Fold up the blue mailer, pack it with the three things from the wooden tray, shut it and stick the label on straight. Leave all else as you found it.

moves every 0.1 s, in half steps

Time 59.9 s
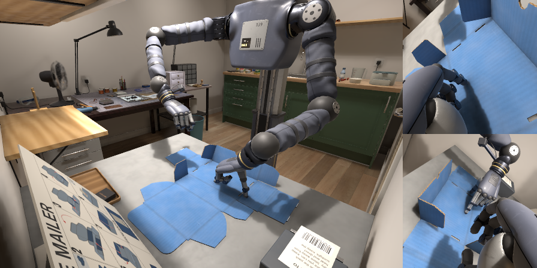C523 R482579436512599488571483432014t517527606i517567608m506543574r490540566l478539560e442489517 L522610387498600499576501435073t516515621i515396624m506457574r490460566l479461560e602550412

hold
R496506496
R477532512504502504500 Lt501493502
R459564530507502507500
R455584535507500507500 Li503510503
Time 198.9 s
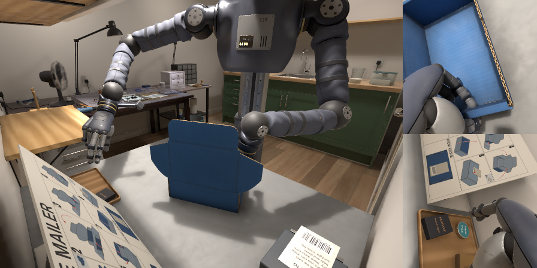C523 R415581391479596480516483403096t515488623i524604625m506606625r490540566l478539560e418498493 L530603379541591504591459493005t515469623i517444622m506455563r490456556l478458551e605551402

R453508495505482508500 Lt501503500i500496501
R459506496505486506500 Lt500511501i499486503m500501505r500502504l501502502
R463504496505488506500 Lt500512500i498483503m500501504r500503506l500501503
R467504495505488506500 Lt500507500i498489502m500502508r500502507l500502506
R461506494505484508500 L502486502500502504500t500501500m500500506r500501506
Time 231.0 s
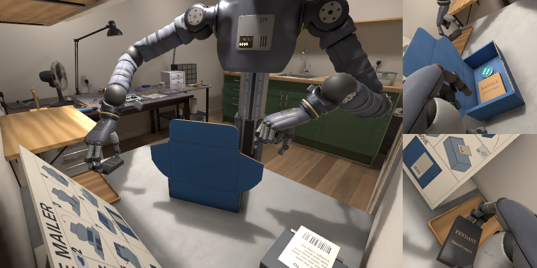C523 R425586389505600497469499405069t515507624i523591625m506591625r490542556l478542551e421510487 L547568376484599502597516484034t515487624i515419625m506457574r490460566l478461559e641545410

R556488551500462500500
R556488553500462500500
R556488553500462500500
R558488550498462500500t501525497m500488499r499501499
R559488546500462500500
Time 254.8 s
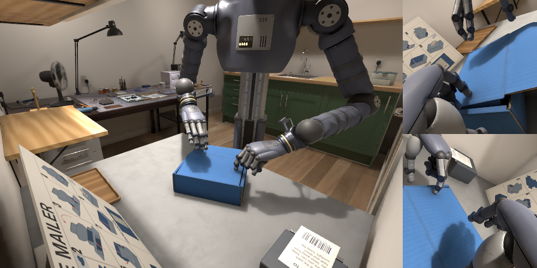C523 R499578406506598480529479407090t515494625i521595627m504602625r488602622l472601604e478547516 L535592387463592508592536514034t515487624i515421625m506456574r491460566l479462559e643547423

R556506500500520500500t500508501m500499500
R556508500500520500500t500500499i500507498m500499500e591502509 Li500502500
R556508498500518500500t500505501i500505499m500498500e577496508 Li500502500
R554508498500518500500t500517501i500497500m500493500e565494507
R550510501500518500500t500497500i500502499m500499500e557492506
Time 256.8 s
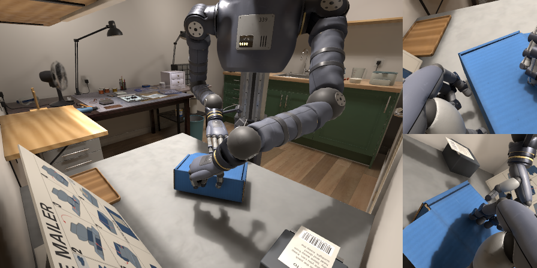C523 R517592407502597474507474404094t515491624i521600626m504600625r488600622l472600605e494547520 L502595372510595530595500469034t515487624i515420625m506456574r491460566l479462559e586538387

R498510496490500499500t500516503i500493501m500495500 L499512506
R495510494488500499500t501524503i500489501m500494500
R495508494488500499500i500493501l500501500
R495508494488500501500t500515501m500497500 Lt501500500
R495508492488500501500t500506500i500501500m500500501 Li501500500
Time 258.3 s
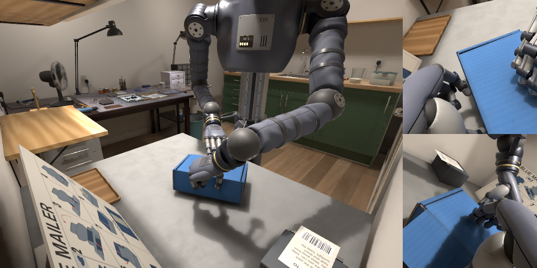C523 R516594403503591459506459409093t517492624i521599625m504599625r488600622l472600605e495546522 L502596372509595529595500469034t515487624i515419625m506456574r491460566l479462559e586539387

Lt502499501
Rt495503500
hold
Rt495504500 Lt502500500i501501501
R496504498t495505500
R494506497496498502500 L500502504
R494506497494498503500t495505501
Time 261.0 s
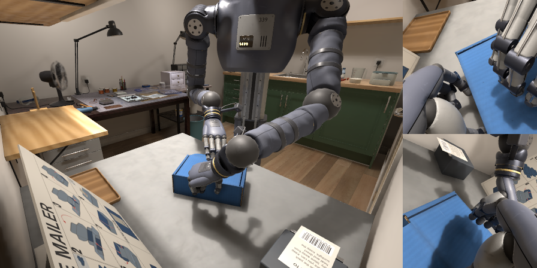C523 R514588397501597477507477403082t512502625i521599625m504599625r488600622l472600605e491552509 L502600372509595529595500469034t517487625i516420625m506456574r491460566l479462559e584539388

R499482490504500500500t501501500
R499478488t502495500 Li499500500
R499478488t502493499 Lt500500499
R497478488t502493499 Li499500500
R497484492t502494499 Lt499500500
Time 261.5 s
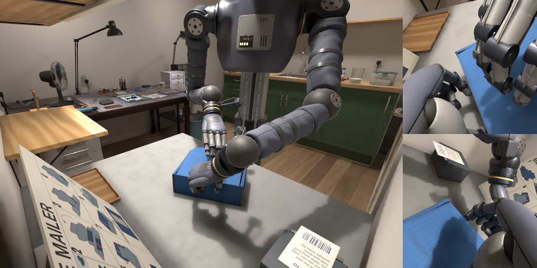C523 R513582394501598478507478403089t514496625i521599625m504599625r488600622l472600605e490554505 L502600372509595530595500469034t517487624i515419625m506456574r491460566l479462559e584539388

Rt501497500 Lt499500500
R500498500 Lt498500500
Rt500501500
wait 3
R500500498
hold
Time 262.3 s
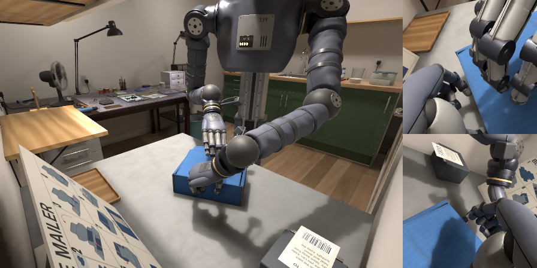C523 R513582394501598478507478403090t515494624i521599625m504599625r488600622l472600605e490555504 L502600372509595530595500469034t515487624i515419625m506456574r491460566l479462559e584539388

hold
hold
R509500527502498500500t500494499i500505500m500506500r500506500l500504498 L500490498500498500500
R518500552 L500482498
R523500562i500504499 L500480500500498500500
R522502560500498500500 L500482502
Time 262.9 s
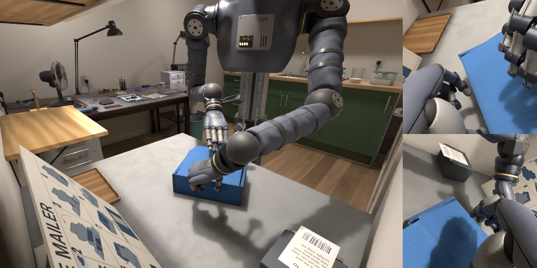C523 R516582402501598479508479403096t515489623i521604625m504605626r488606622l472603603e492551513 L502597371509595530596500470034t515487624i515419625m506456574r491460566l479462559e585539387

R517508548498498498500 L502484500
R512516535496500498500 L500486500
R506520523494500501500 L500492502
R504522518492500501500
R501522510490500499500 L502500504
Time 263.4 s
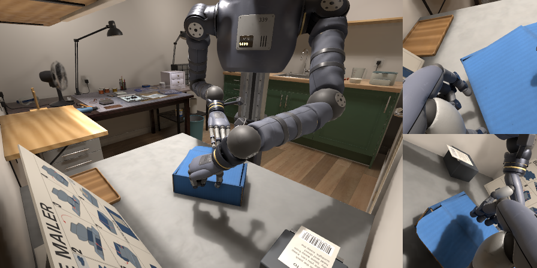C523 R519586411502597475509475404096t515489623i521605624m504605625r488606622l472603603e493544524 L502594372509595530596500471034t515487624i515419625m506456574r491460566l479462559e587539387

R498522504490500499500
R498516496492500499500 L500500502
R497506490
R497500486
R497498488498500500500
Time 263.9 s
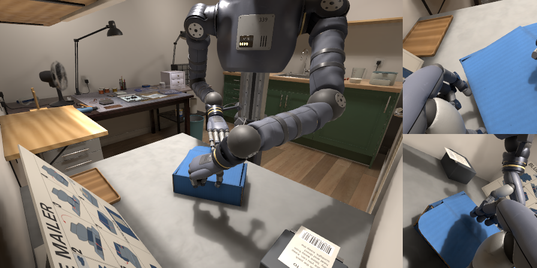C523 R518589410503595469508469405096t515489623i521605624m504605625r488606622l472603603e493544525 L502594372509595530596500471034t515487624i515419625m506456574r491460566l479462559e587539387

R497498490496500500500
R495496488494500499500 L500502502
R495496486494500499500t499502501
R495496486492500499500t499504501 L500504502
R492494485490500501500t498506502
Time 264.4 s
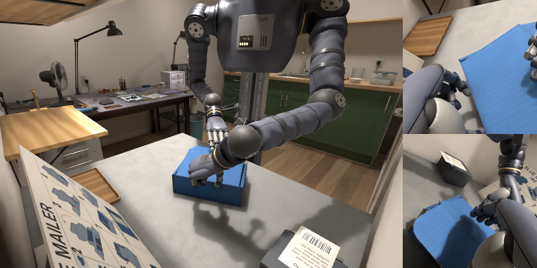C523 R517588407504593464508464407096t517483621i521605624m504605625r488606622l472603603e492544524 L502594372509595530596500471034t514487624i515419625m506456574r491460566l479462559e587539387

R492494481492500501500t498509503 L500504502t502500501
R492494477494500501500t497510504 L502506504
R491494475t496511503 Lt503500501
R491494473498498500500t496512504 L503508506
R491496475500498500500t496513504 Lt504500500
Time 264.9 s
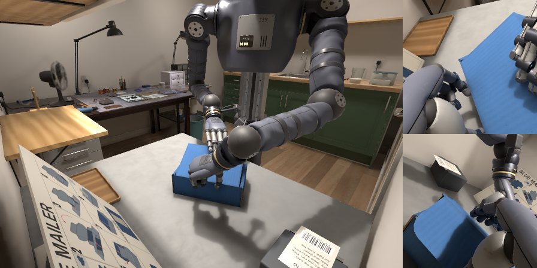C523 R516587402503592461508461408096t516485622i521605624m504605625r488606622l472603603e491547520 L502594372508595529596501471034t513487625i514419625m506456574r491460566l479462559e587539387

R494498483t497512504
Lt504500500
Lt504500500
Rt499505501
Rt499504501
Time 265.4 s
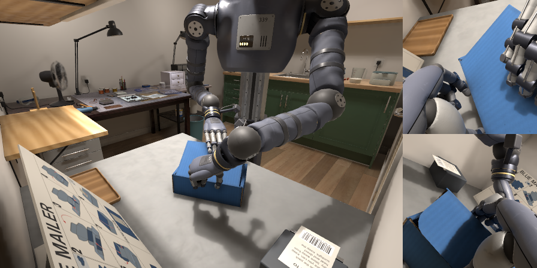C523 R515586400504592461508461408096t514493624i521605624m504605625r488606622l472603603e490548518 L502595372509595529596500471034t514487624i515419625m506456574r491460566l479462559e587539387

Rt500503501 L500504504t504500500
R500500496500498500500t500502500 Lt505500500i501500500
R499500490498492500500
R498500484496486500500t500502500
R498500480496484500500t499502501
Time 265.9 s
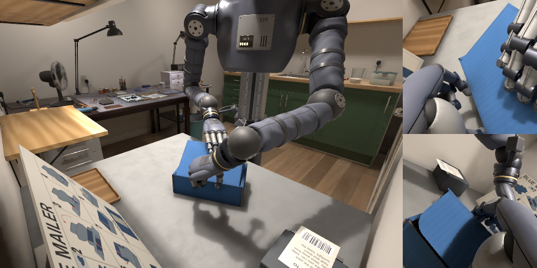C523 R515586398506592460514460410096t516490623i521605624m504605625r488606622l472603603e484548516 L502595372509595529596500471034t515487624i515419625m506456574r491460566l479462559e587539387

R500500480496484498500 Li501501500
R500500482498484500500
R502502484502482500500
R502502484502482500500
R500502484504484502500 Lt504499500
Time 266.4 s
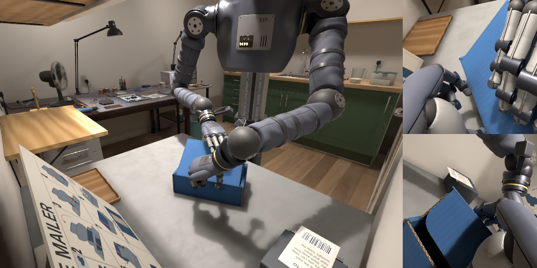C523 R516587394512592462528460413096t515488623i521605624m504605625r488606622l472603603e470549506 L502595372509595529596500471034t515488624i516420625m506456574r491460566l479462559e587539387

R503504490508486503500
R503508494511488505500t498504501 Li499500500
R506510495513490505500
R506510497513490505500e472498461
R506510497513490505500 Lt503498501
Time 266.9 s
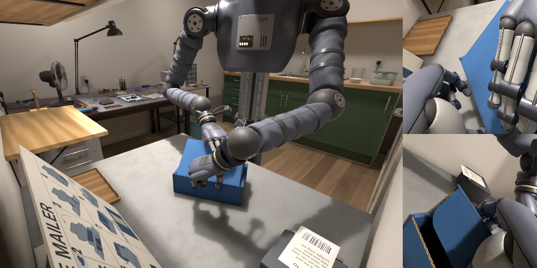C523 R517589393512595472537470412096t515489623i519609623m504605625r488606622l472603603e461549497 L502595372509595529596500470034t516487624i515420625m506456574r491460566l479462559e587539387

R506510499513492505500i502496502
R506512501515492507500i502494503
R506512501515490507500i503492503
R506510501513490507500i503492503
R506514501513490507500i504491503 Lt503498500
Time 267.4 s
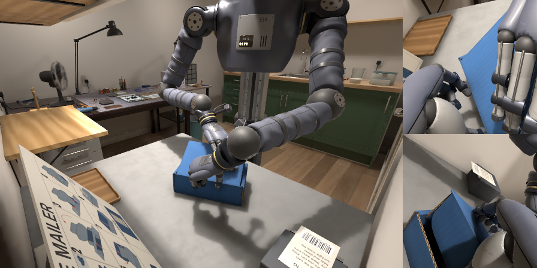C523 R518589393509598480543478413096t517489623i519610622m503607625r488606622l472603603e458549490 L502595372509595529596500470034t515487625i515420625m506456574r491460566l479462559e587539387

Rt496504501i504489504
Rm502498501
Rt495504501i505487505m502497501 Lt503498499i500499500
Rt494505501i505486505
R502512504508496501500t497506502i504490504r500495500l500497502
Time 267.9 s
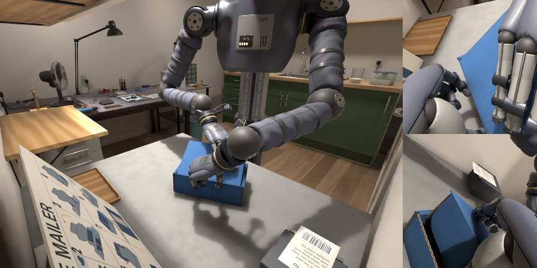C523 R518589393510597480544478413096t517488623i519609623m504607625r488606622l472603603e458549489 L502595372509595529596500471035t515488624i515420625m506456574r491460566l479462559e587539387

R501508508500500498500t498509502i503492503m501497500 Lt503497500i501499500
R499502510491502495500t499508502i502493503m500497500
R497494510485504493500
R493490511483508492500t500506502
R491492509483512494500t500507502i500495501m500497500r500497500l500498501 Lt501499500
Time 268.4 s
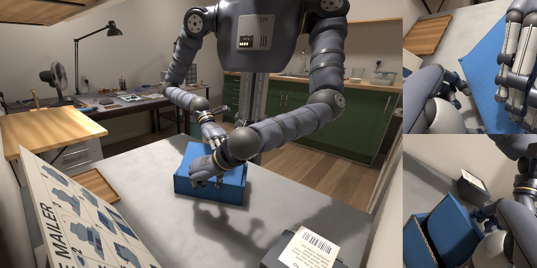C523 R517588395515593467536464414096t517493625i521602625m504604625r488601622l472600605e460547499 L502595372509595530596500471033t516486624i515419625m506456574r491460566l479462559e587539387

R491494507483514496500t498507501i500495501m500496500
R493496507485516495500t497507501i500496501r500497500l500498501 Lt501500500
R493498507485516495500t497507501i500497501m500497500r500497500l500498501
R493500507488516497500t498507501i500497500m500497500r500497500l500497501
R493502507492518499500t498505501i500499500m500498500 Li500501501
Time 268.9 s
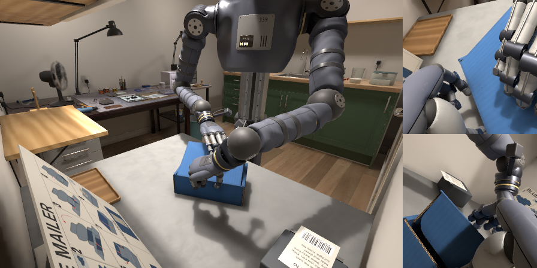C523 R514587396512588453521452415084t517499626i520596626m504598625r488596622l472596607e473547512 L502595372509595530596500471033t516486624i515419625m506456574r491460566l479462559e587539387

R492502505494518499500i500499499r500498500 Lt501501501
R494502505494518501500t498504500i500499500m500499500
R494504505498516500500 Li500501500
R496504504502514500500t498505500i500499500m500498500r500499500l500499501 Lt500501500
Rt498506500i500498500m500498500r500499500
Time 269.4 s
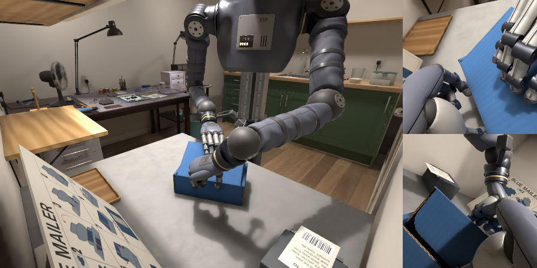C523 R513587397506587451508450414079t517502626i520594626m504597625r488594622l472595607e489547519 L502595372509595530596500471033t515486625i515420626m506456574r491460566l479462559e587539387

Rt498507500i500497500m500498500r500498500
R498500498t499508500i500496500m500497500r500498500l501498501 Li501501499
Rt499509500i500496500m500497500r500498500 Lt501501499
Rt499510500i500495500m500496500r500497500l500497501
Rt499511499i500493500m500496500r500497500
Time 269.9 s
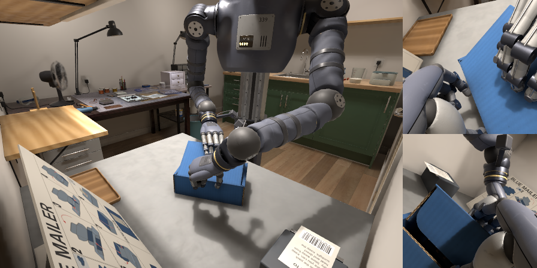C523 R513587397505587451508450414070t516507626i521591626m504592625r488590621l472592608e490547519 L502595372509595530596500471034t515487624i515420625m506456574r491460566l479462559e587539387

Rt499512499i500492500m500496500r500497500l500497501
Rt500512499i500490500m500495500r500496500l500497501 Li500500501
Rt499507499m500495500r500494500l500495501
Rt499500500i500493500r500494500l500494500 Lt499500500
Rt499500500i500493500m500497500r500495500l500495500
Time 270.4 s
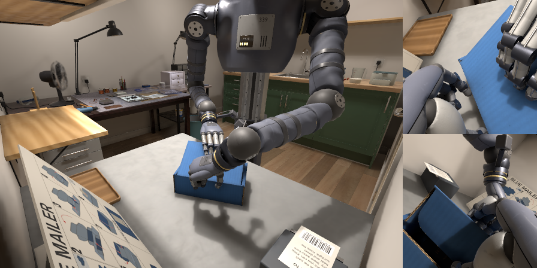C523 R513587397505587450508450414061t516512625i521588626m504586625r488583621l472584609e490547519 L502595372509595530596500471034t515488624i515420626m506456574r491460566l479462559e587539387

Ri500494500 Li500500499
Rt499501500i500496500m500499500
Rt499500500
R500504500506500501500i500497500m500501500
R500506498514498503500t499500500
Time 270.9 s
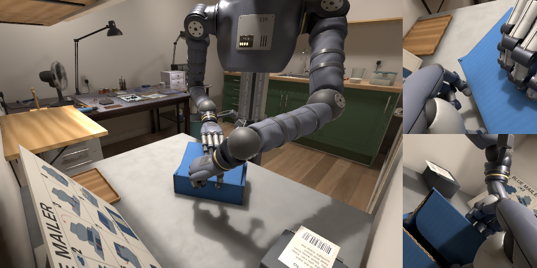C523 R513588397505588453508453412064t517508625i521588625m504586625r488581622l472583609e490547519 L502595372509595530596500471034t515488624i515420625m506456574r491460566l479462559e587539387

R500506496518498502500
R500506496518498502500i500498500
R500506496516498502500 Li500500501
R500506496512498503500t499502500
R500506496510500501500m500499500
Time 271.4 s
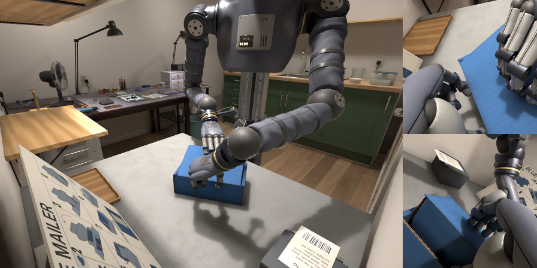C523 R513589397504594465511465407066t517506625i520587625m504587625r488581622l472583609e486550514 L502595372509595530596500471035t515488624i515420626m506456574r491460566l479462559e587539387

R500506496510500501500
R499506494512500501500m500499500
R499506494512500501500
R499506494510500501500
R502508496510500503500
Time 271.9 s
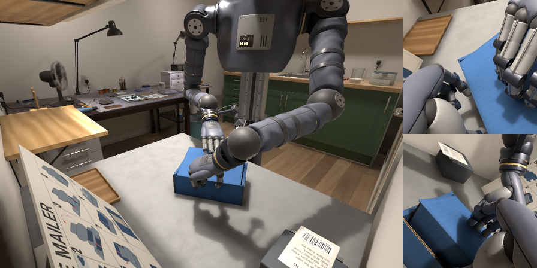C523 R513590397503596473511473404067t517504625i520586625m504586625r488581622l472583609e485552510 L502595372509595530596500471035t515488624i515420626m506456574r491460566l479462559e587539387

R500508496508500501500
R500506496 Li501499499
hold
hold
R501494514506502501500 L507460485
R503482532508504501500 L513422472498498502500
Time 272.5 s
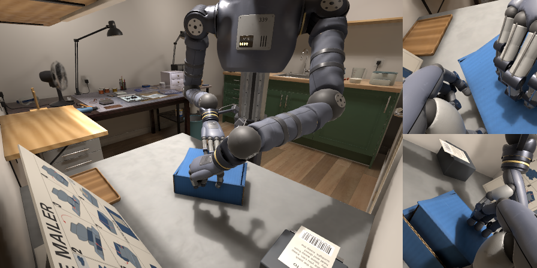C523 R513589398502597476510476403068t517504625i520587625m504587625r488581622l472583609e486552510 L502592372509595530596500471035t515488624i515419625m506456574r491460566l479462559e588539387

R506474542510508501500 L529424469495490509500
R507472544512510501500t499496499i501505500m500505500r500510500l500510498 L546454475493482515500
R505474546512510501500 L558478478490476519500i499501501
R504482536510508501500i500504500 L552490482490478517500
Rt500498500 L527498491
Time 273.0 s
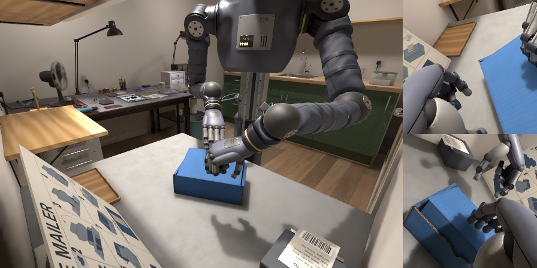C523 R514583410500599485502485401072t515504624i521591625m504591625r488590622l472592608e493548518 L513580365493597522598511486035t515488624i515419626m506456574r491460566l479462559e607542388

R498500502
L496502498
hold
hold
R505498506502502500500 L510498499498498502500
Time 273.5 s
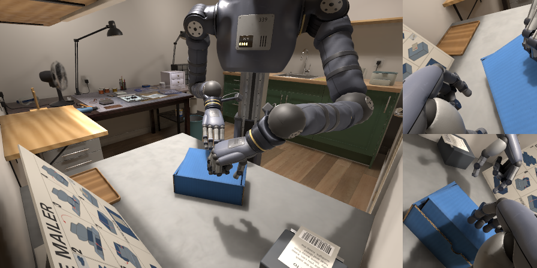C523 R513583410500599486502486401074t515503624i521591625m504591625r488591622l472593608e493548518 L514580364492597522598511486035t515488624i515420626m506456574r491460566l479462559e608542388

R503498508 L520496496497494506500
R501504510504504500500 L537496488493484513500
R501510510504504500500 L554494482490476519500
R501516506504504502500 L564494479488474521500
R500520502502504502500 L566494479486472522500
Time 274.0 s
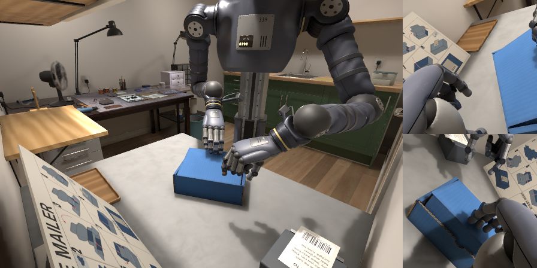C523 R514585412500599489499489401074t515503624i521591625m504591625r488591622l472593608e495548519 L524579360477597512597523501035t515488624i515420626m506456574r491460566l479462559e623544396

R500522502502502500500e496500498 L564496479486472524500
R498520502504502500500e486502497 L562496481488472523500
R498518500 L560496480488472521500
R498516500 L562496479486472522500
R498514500 L562496479486474524500
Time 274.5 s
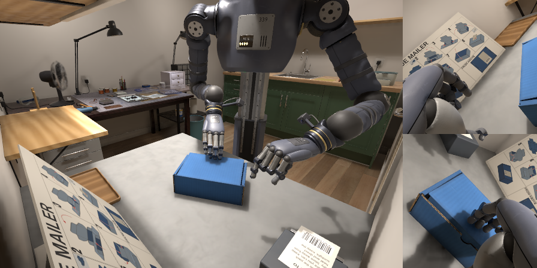C523 R514590412500600491497491400074t515503624i521591625m504591625r488591622l472593608e494548519 L541577354457590491587544521035t515488624i515420626m506456574r491460566l479462559e642545413

R500512500 L562496481488474523500
R500510500 L560498482488472523500
R498510500m500500501 L560498480486472522500
R498512500 L558498480486472522500
R500512500 L558498480486472524500
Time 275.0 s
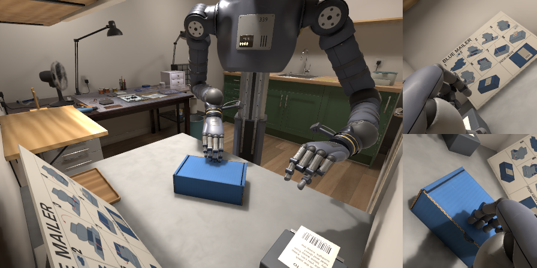C523 R513592412499600491497491400074t515503624i521591625m504591625r488591622l472593608e494548519 L557575348444576468568564534035t515488624i515420626m506456574r491460566l479462559e648545432

L558498480488472523500
L558498480488472521500
L558498480486472522500
L554498480486474520500
L533500489491482513500
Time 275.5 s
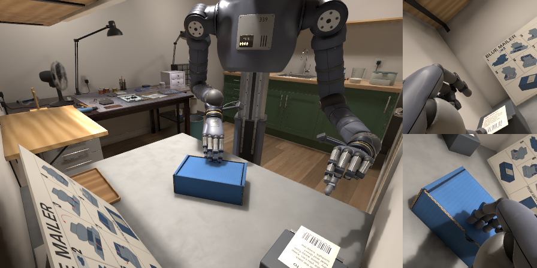C523 R513593412499600490497490401074t515503624i521591625m504591625r488591622l472593608e494548519 L573574342441559445544581540035t515488624i515420626m506456574r491460566l479462559e632553451

L510500495
L500500498
hold
Lt500499501
Lt500502501i501496500m500500504
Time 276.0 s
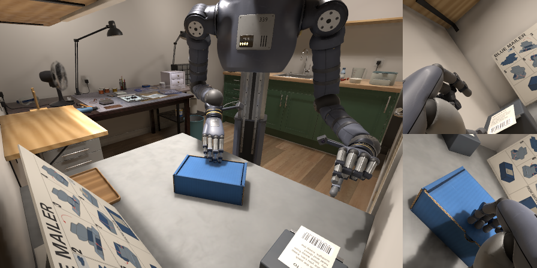C523 R513593412499600490497490401073t515503624i521591625m504591625r488591622l472593608e494548519 L575574341442557442541582540034t515487624i515420626m506456575r491460566l479462559e629554453

Lt500510502i503487501m499497522
Lt500518500i505480500m498475542
Rm500501500 Lt501520498i506481498m499451542
Lt501514497i506489497m501444525
Lm502465507
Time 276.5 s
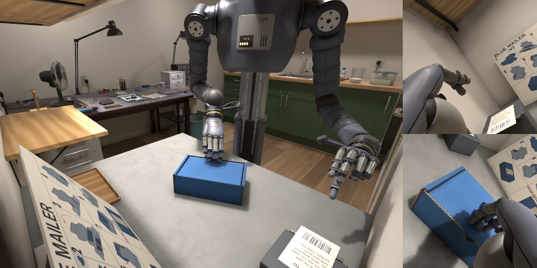C523 R513593412499600490497490400074t515503624i521591625m504591625r488591622l472593608e494548519 L575574341442557442541582540094t515510623i522398625m505404625r491460566l479462559e629554453

Lt500503499i502497499m501482500
hold
Lm500497500
R498492502 L500506496t500486501i500507500m500512500
R494470503502498500500m499501501 L497518492498502502500t500482501i500511500
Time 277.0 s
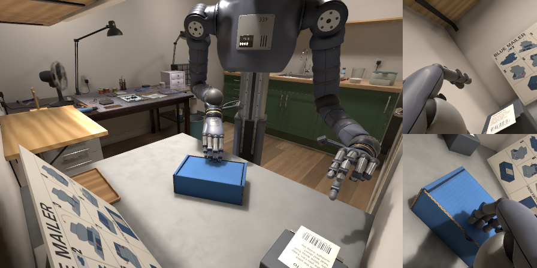C523 R513591413499600491497491400074t515503624i521591625m504592625r488591622l472593608e494547519 L575575341441557442541582540088t515504624i523402626m506401625r491460566l479462559e629554452

R484456498500492500500t500509500i500492500m500491500r500492500l500486502 L495526488496502504500t500484501i500511500m500513500e478510486
R473458493500484500500t500513500i500488500m500488500r500488500l500483502 L495530488496500504500t500486500i501511499m500513500e486508481
R458466486502476498500t500512500i500489500m500488500r500488500l500485501 L495530488496500502500t500486500i500512500m500512500e490506481
R443474476502470498500t500511500i500488500m500488500r500488500l500489500 L497530488496500502500t500488500i500512500m500512500e484506480
R433480471500464500500t500510500i500488500m500487500r500488500l500489500 L495528486496500504500t500490500i500513500m500512500
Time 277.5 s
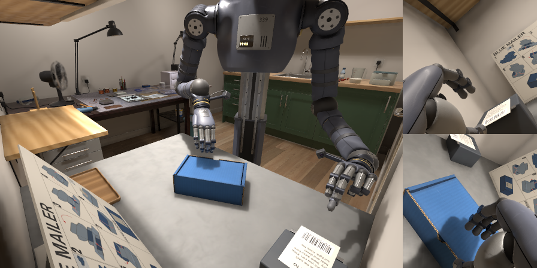C523 R503582409501600492518491402042t515518624i521575626m504575626r488574622l472571609e475548513 L574582338439552441538585537046t515482624i523421625m506421625r491460566l479462559e624556448

R428482469500462500500t500509500i500488500m500487500r500488500l501495500 L495526486t500492500i500512500m500512500
R428480469500462500500t500510500i500492500m500492500r500493500l501495500 L493522487498502502500t500497500i500502500m500502500l500499500
R429480471500464498500t500509500i500494500m500494500r500495500 L493520489496502502500t501482496i499508499m500508498r500500498l500499498
R431480471500464498500t500503499i500496499m500497499r500497500 L493516489t500499500i500502500m500501500r499500500l500499500
R431482471500462498500t501516495i500488497m500493498 L489514489t501485496i499511498m500510498r500500499l500500499
